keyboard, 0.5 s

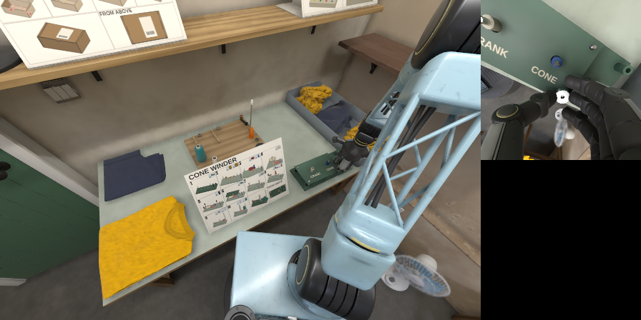R 503 736 506, 0 100 2, 61 -1 79, 18, tips 0 -18 175, 30 14 176, 0 23 179, -30 13 176. Base. Camera 1596, 0 81 59, 100 0 0

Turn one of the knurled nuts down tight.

> w1 e54 x15 thumb 0 3 -1 index 0 -1 0 middle 0 -1 -1 ring 0 -1 0
